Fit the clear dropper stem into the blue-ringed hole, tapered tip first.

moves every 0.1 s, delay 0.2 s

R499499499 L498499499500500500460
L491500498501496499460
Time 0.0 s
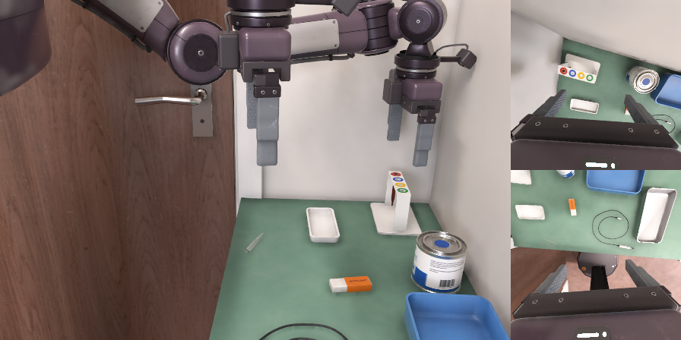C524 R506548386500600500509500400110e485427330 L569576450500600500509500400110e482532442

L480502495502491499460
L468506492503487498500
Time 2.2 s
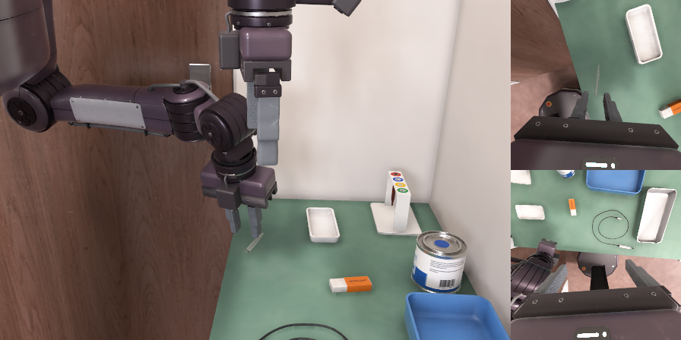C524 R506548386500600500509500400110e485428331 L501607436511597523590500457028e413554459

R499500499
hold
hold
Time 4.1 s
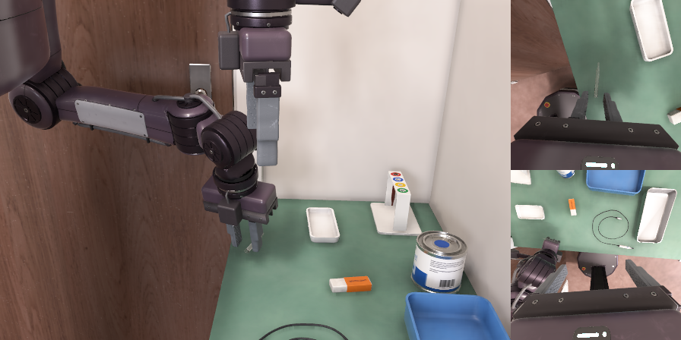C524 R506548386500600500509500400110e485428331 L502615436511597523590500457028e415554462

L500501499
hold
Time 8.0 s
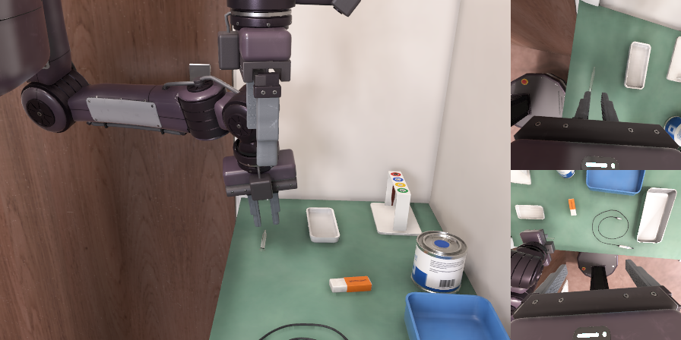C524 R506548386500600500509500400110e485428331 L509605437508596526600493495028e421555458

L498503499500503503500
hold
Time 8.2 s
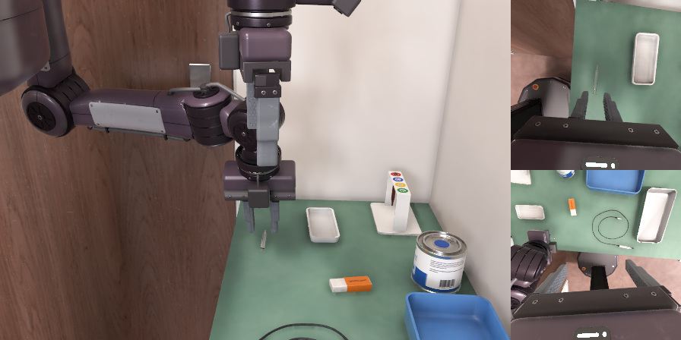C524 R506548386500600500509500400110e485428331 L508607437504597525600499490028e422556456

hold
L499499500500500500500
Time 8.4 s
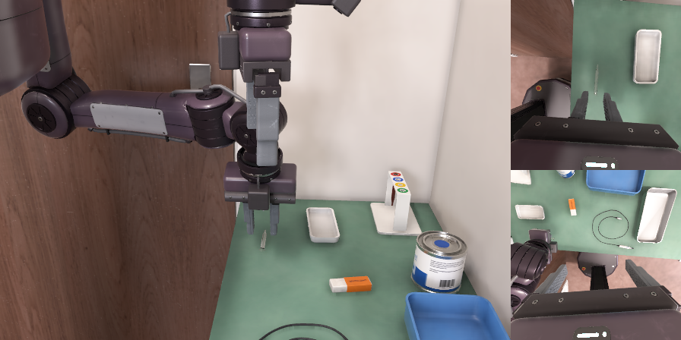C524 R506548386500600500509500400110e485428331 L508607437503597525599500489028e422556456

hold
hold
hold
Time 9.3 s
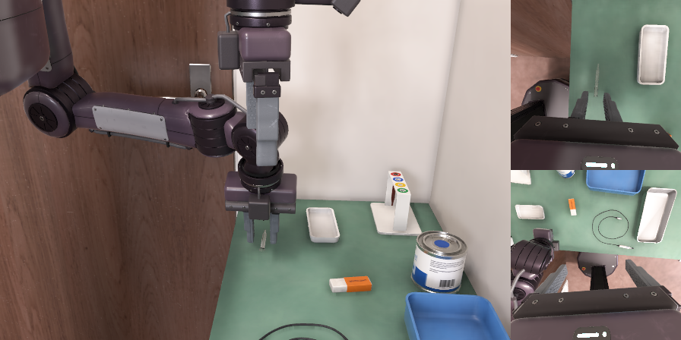C524 R506548386500600500509500400110e485428331 L508614437502597526599501489028e423556456

L499506500
L499503499
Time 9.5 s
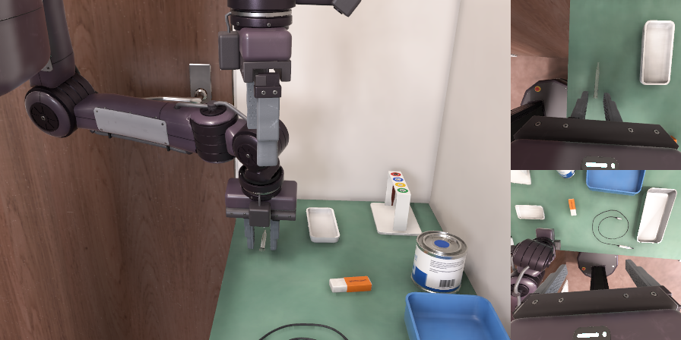C524 R507548386500600500509500400110e485428331 L508615437502597526599501490028e423556457

hold
hold
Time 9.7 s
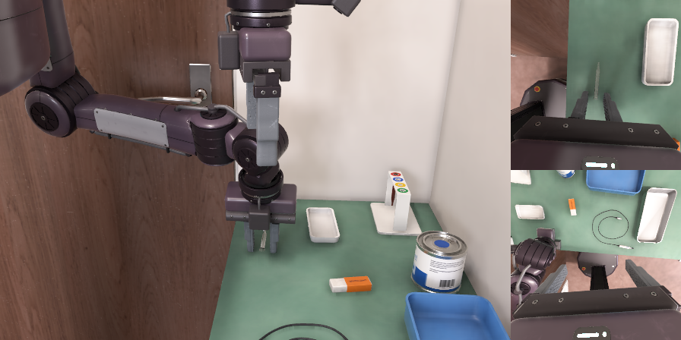C524 R506548386500600500509500400110e485428331 L508616437502597526599501490028e423556457

L499499500500500500495
hold
hold
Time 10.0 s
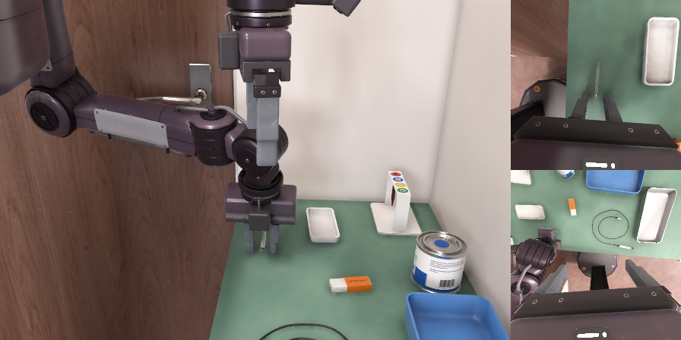C524 R506548386500600500509500400110e485428331 L508616437502597526599501490028e423556457

hold
hold
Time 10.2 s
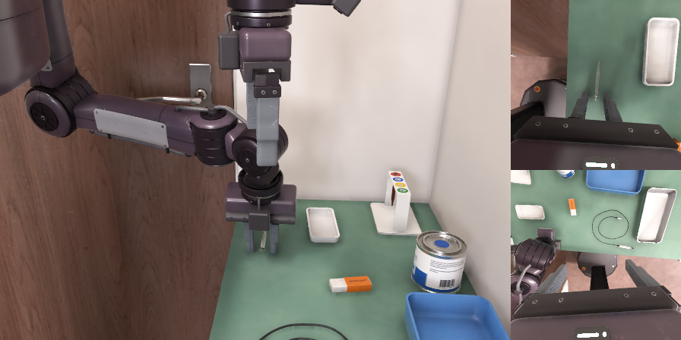C524 R506548386500600500509500400110e485428331 L508616437502597526599501490028e423556457

L500500499500500500495
hold
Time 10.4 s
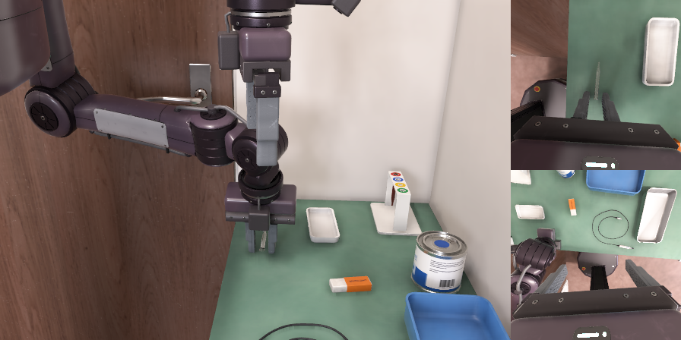C524 R506548386500600500509500400110e485428331 L508616437502597526599501490018e423556457

L499499499500500500495
hold
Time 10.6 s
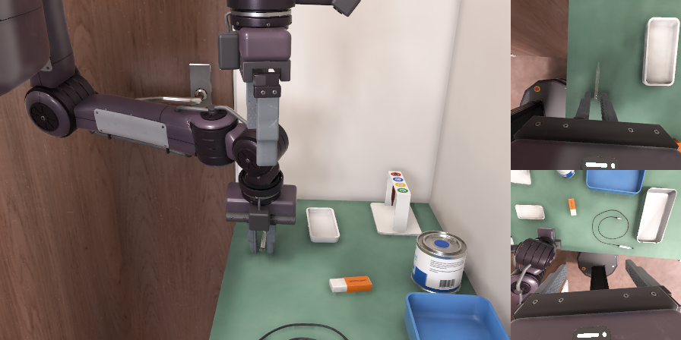C524 R506548386500600500509500400110e485428331 L508616437502597526599501490018e423556456

L499499499500500500496
hold
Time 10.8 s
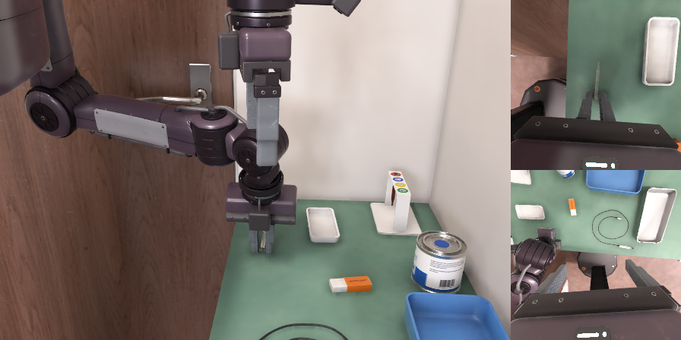C524 R506548386500600500509500400110e485428331 L508616437502597526599501490013e423556456

L500499500500500499497
hold
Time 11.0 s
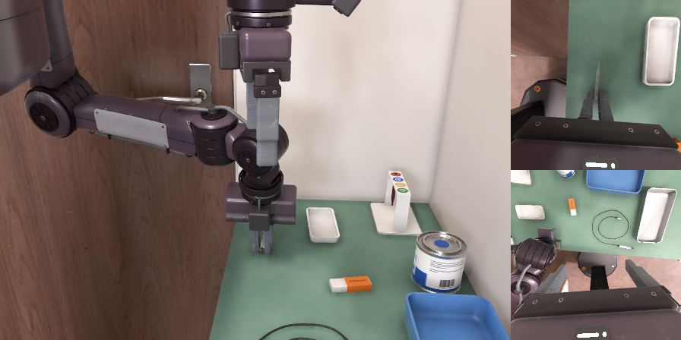C524 R506548386500600500509500400110e485428331 L508616437502597525599501490008e423556456

hold
hold
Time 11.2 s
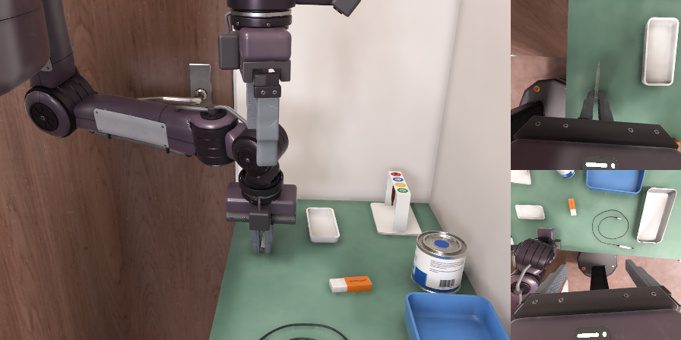C524 R506548386500600500509500400110e485428331 L508616437503597525599500490008e423556457

hold
L500493499500495497500
L501485500500489494500
L505477503499483490500
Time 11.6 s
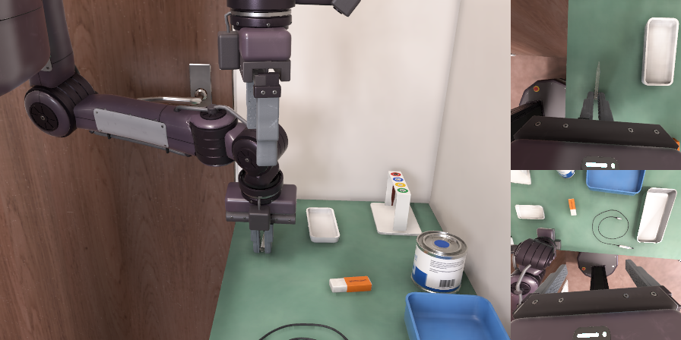C524 R506548386500600500509500400110e485428331 L508616437503597525600500491008e423556457

L511472505498478486500
L519468509497474482500
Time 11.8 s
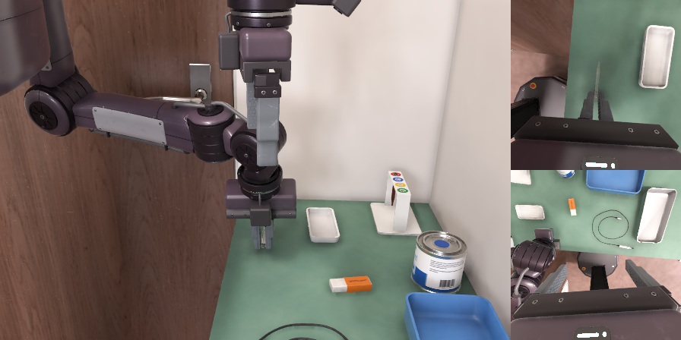C524 R506548386500600500509500400110e485428331 L510610438507596525599491505008e422555459

L526466513496472479500
L532467517494473478500
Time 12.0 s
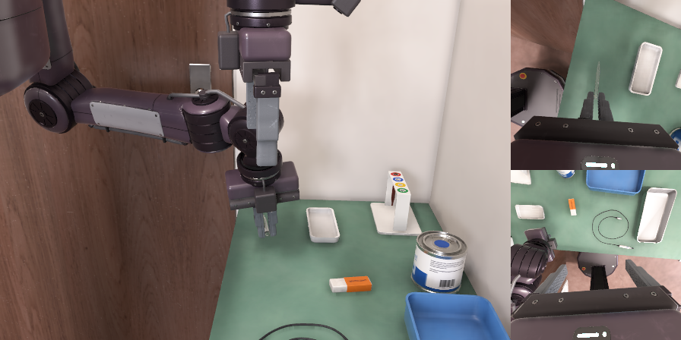C524 R506548386500600500509500400110e485428331 L512605439513596525597482519008e422554462

L537470518492474477500
L539473519490476476500
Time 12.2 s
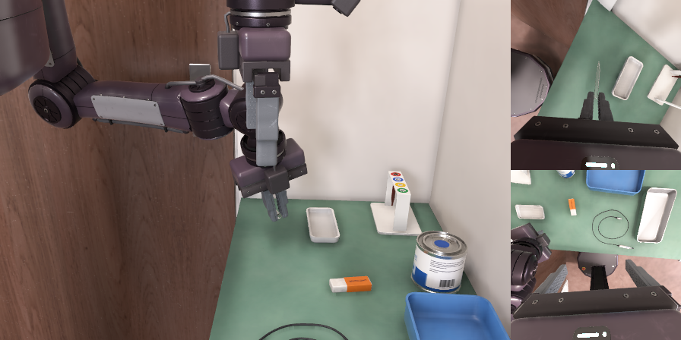C524 R506548386500600500509500400110e485428331 L519598442523594525586468540008e424553464

L541476520490478476500
L540480520489480476500e504505487
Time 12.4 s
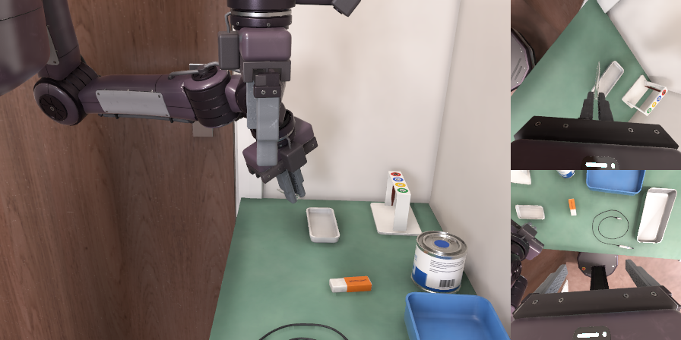C524 R506548386500600500509500400110e485428331 L527592446534591524570458558008e425553464

L540482519488483476500e502508477
L538485517487485477500e503511459
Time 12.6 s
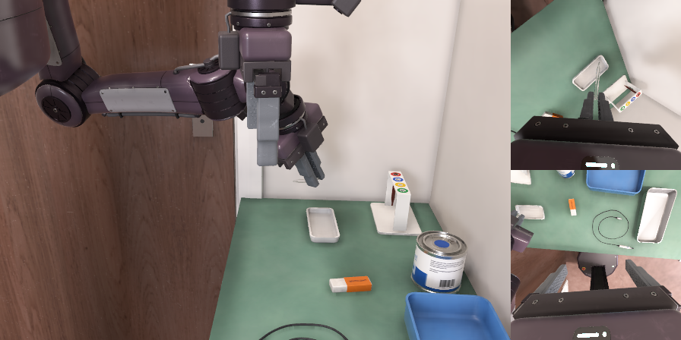C524 R506548386500600500509500400110e485428331 L537587451546585524551452572008e426554461

L535488516486487478500e505510452
L533490514486489478500e508507448
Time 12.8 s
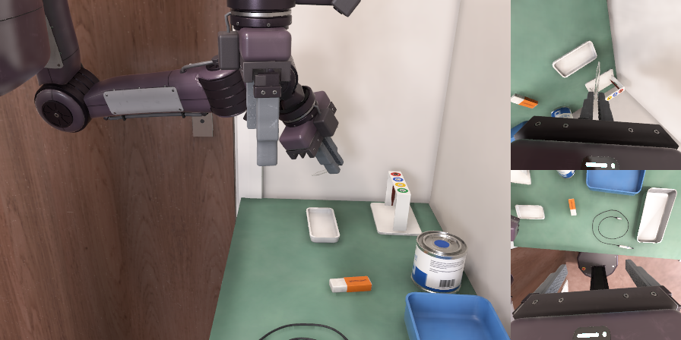C524 R506548386500600500509500400110e485428331 L546583456558578522532453582008e426557453

L531492513486490478500e512503449
L528495511486492478500
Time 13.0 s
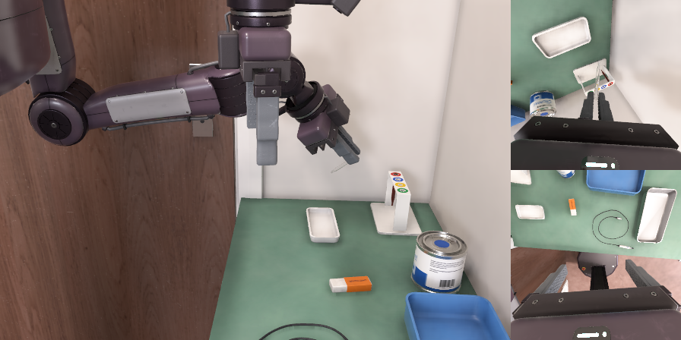C524 R506548386500600500509500400110e485428331 L555580460571568520513460591008e428558442

L526497510486494479500
L523498508485495479500
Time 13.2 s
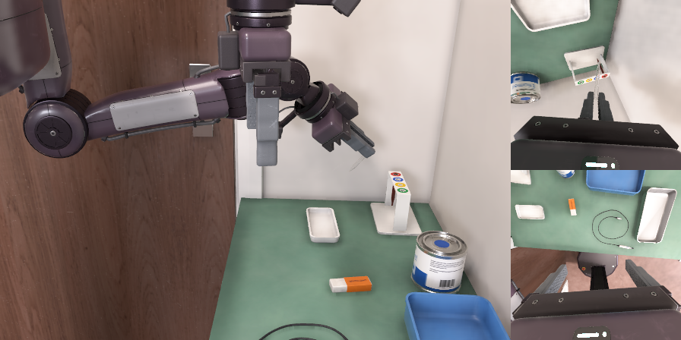C524 R506548386500600500509500400110e485428331 L562579463580558518501470595008e430558433

L520499505485497480500
L515499502488499483500
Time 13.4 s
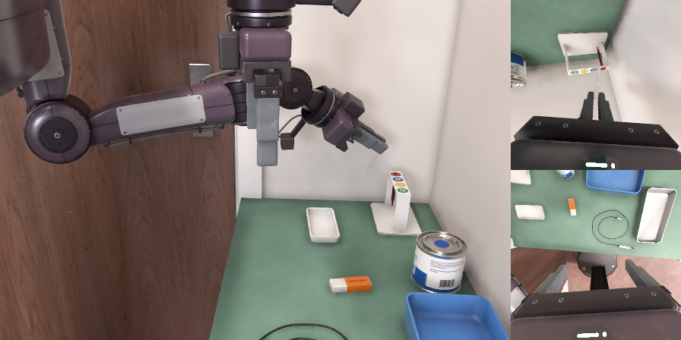C524 R506548386500600500509500400110e485428331 L568579466587547516493481598008e433558429

L510499501491499487500
L505500500493500492500
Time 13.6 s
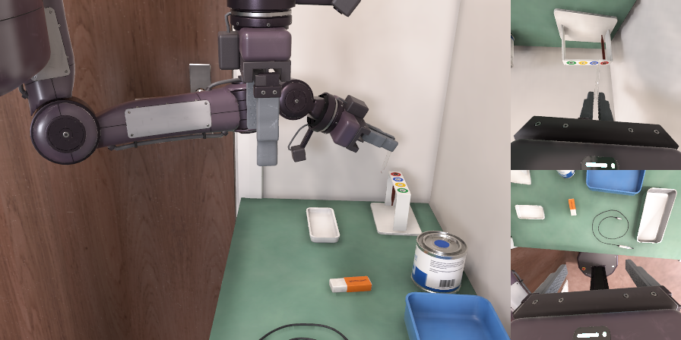C524 R506548386500600500509500400110e485428331 L571578467592537513490492599008e436557428

L502500499496500495500
L501499500
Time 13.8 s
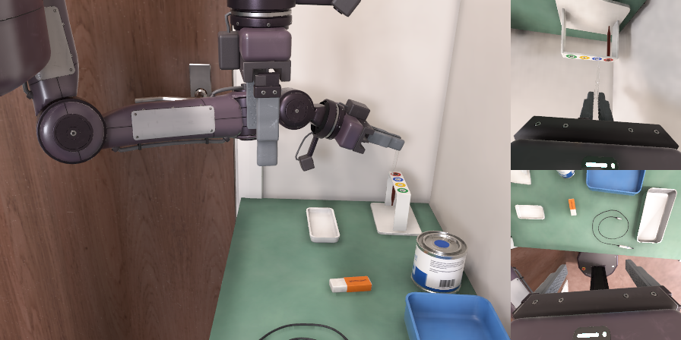C524 R506548386500600500509500400110e485428331 L573579467594532512489497599008e437557427

L500499499499500499500
hold
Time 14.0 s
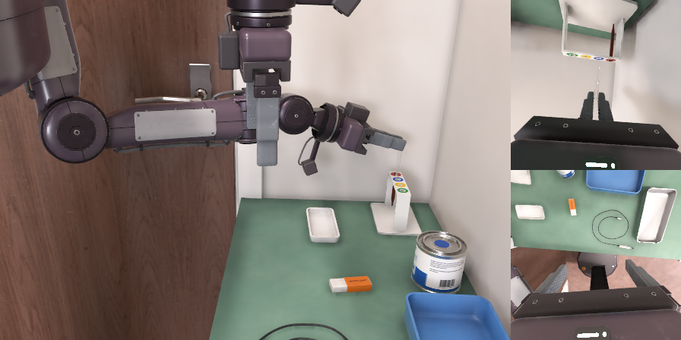C524 R506548386500600500509500400110e485428330 L573579467595529511489500599008e437557427

hold
hold
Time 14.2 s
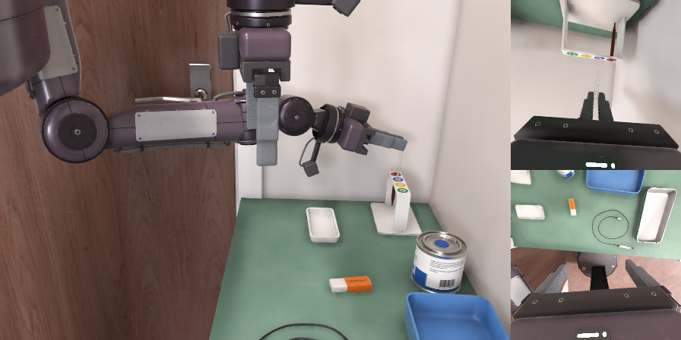C524 R506548386500600500509500400110e485428330 L573579467595529511489501599008e437557427

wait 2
L500501500
L500503500500500499500
L500504500
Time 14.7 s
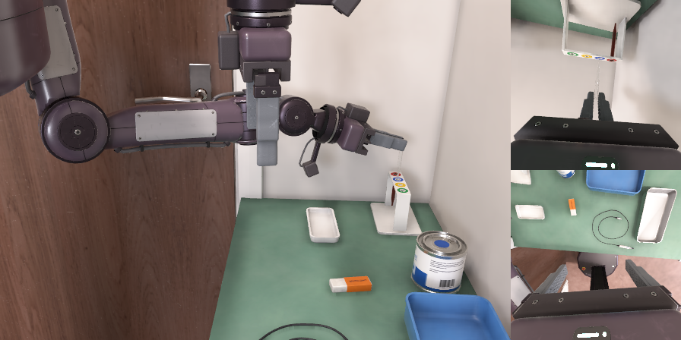C524 R506548386500600500509500400110e485428330 L573579467595529511489501599008e437557427

L499505499
L499506499
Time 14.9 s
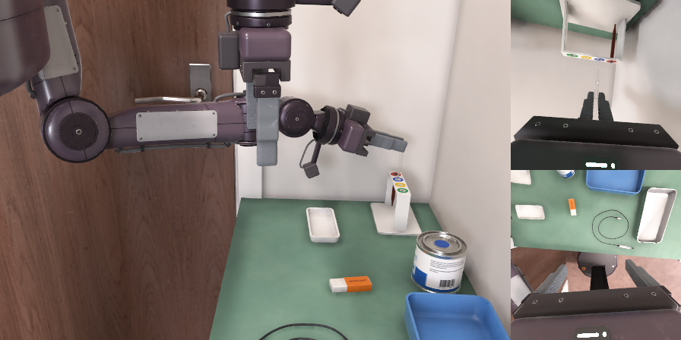C524 R506548386500600500509500400110e485428330 L574580467595528511489501599008e438557428

L499507499
L499507499
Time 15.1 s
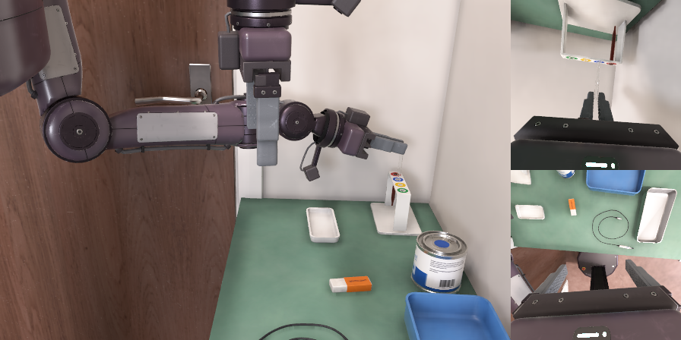C524 R506548386500600500509500400110e485428331 L574581467595528511489501599008e438557428

L499508499
L499508500
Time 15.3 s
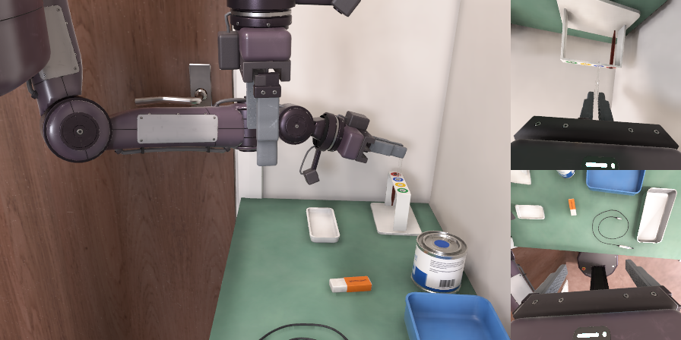C524 R506548386500600500509500400110e485428331 L574583467595528511489501599008e438557428

L499508500
L499510499
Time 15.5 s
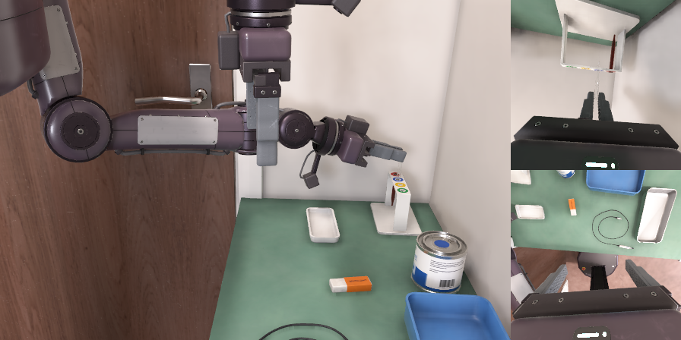C524 R506548386500600500509500400110e485428331 L574585467595528511489501599008e438557428

L499510499
L499510500e506499499
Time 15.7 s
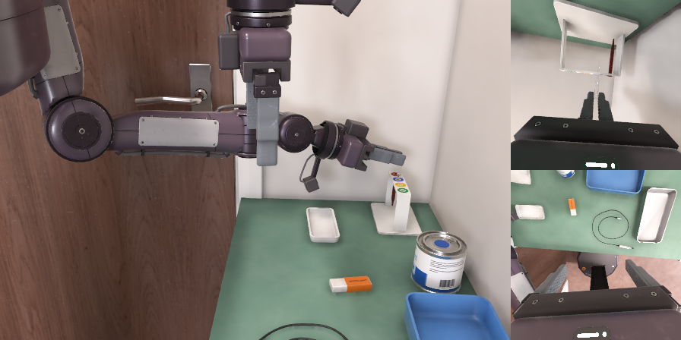C524 R506548386500600500509500400110e485428330 L574588467595528511489501599008e438557428

L499508500e507498497
L499506498e507498496
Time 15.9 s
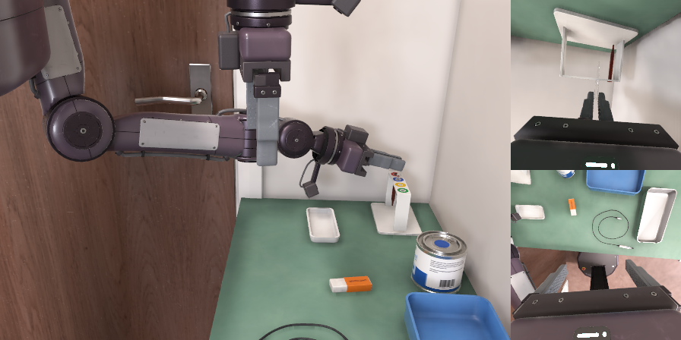C524 R506548386500600500509500400110e485428330 L574590467595528511489501599008e439557428

L499504499e506498497
L499503499e505499499
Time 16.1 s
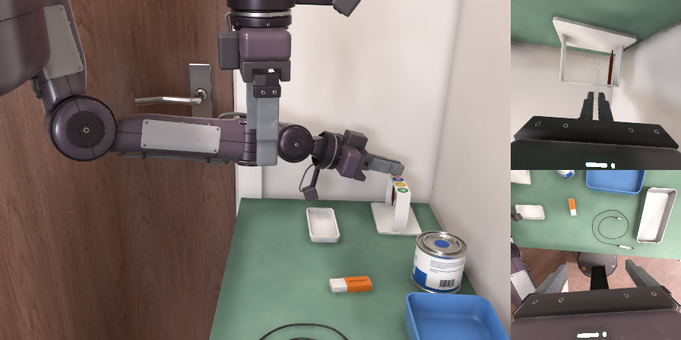C524 R506548386500600500509500400110e485428330 L574592467595528511489501599008e440556427

hold
L499500499
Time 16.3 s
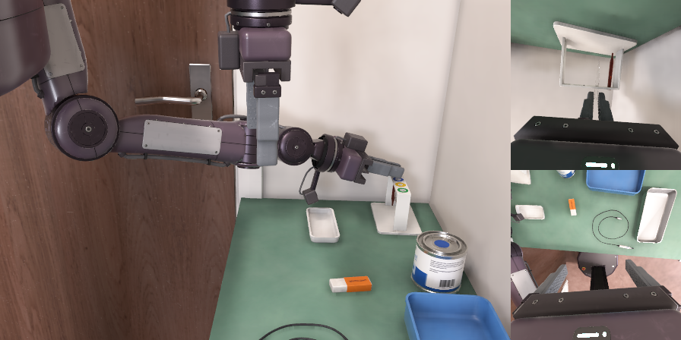C524 R506548386500600500509500400110e485428331 L574593467595528511489501599008e441556427

hold
hold
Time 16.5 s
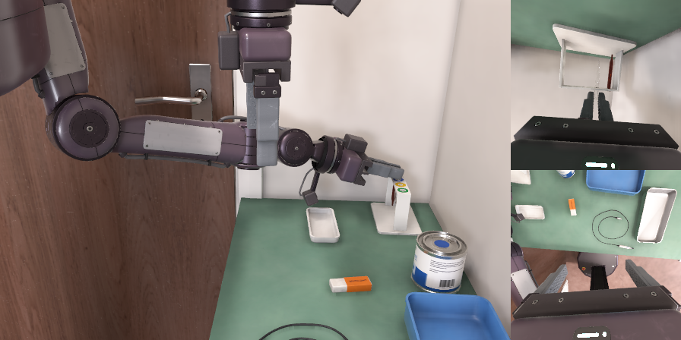C524 R506548386500600500509500400110e485428331 L574593467595528511489501599008e441556427

hold
L499499499501500500514
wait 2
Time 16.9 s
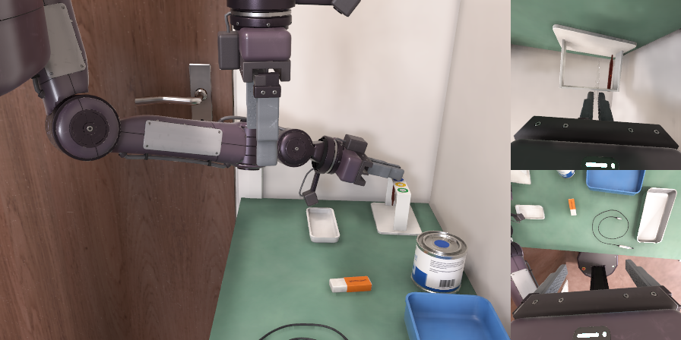C524 R506548386500600500509500400110e485428331 L574593467595528511489500599008e441556427

hold
hold
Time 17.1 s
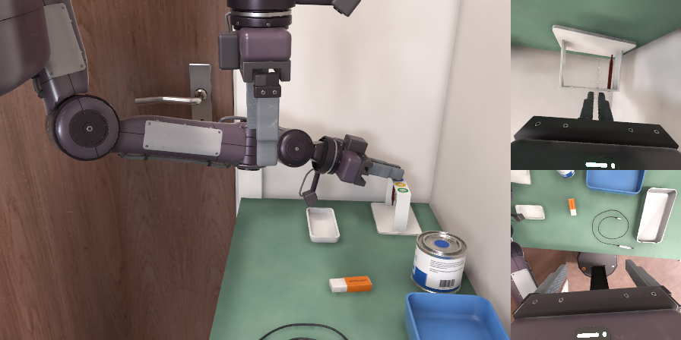C524 R506548386500600500509500400110e485428331 L574593467595528511489500599008e441556427

hold
L499494500500500500523
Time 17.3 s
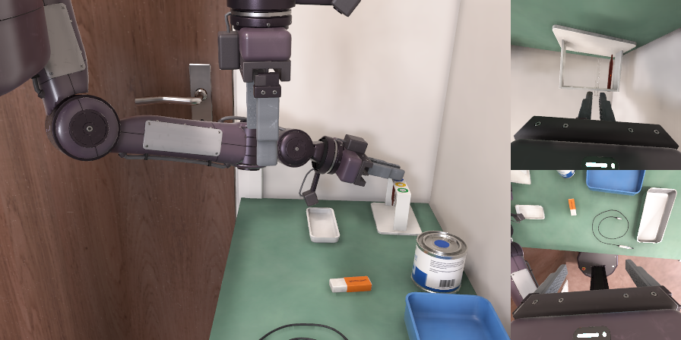C524 R506548386500600500509500400110e485428331 L574593467595528511489500599022e441556427

L499485499e498501503
L499473499e495501503
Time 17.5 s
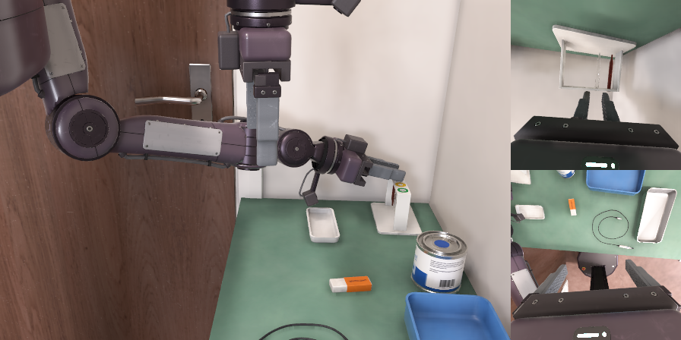C524 R506548386500600500509500400110e485428331 L574593467595528511489500599029e441556426

L499462499e495501502
L499459500
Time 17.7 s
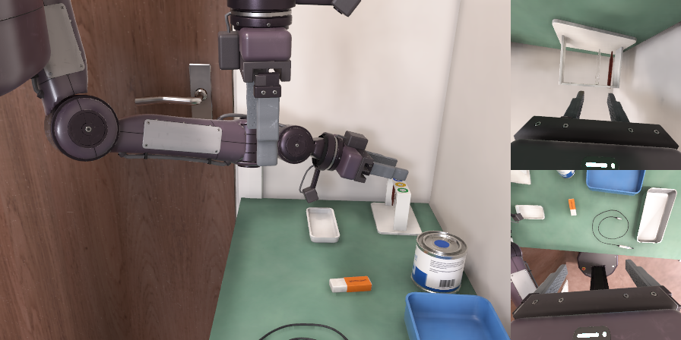C524 R507548386500600500509500400110e485428331 L574589467595529511489500599045e439557427

L499468499
L499480499
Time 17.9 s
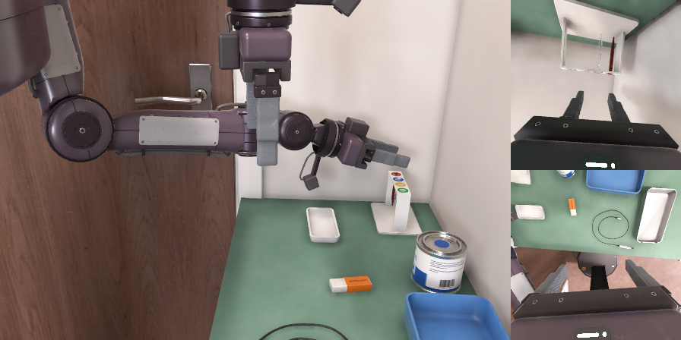C524 R506548386500600500509500400110e485428331 L574578467595528511489500599045e438557427

L500490499
hold
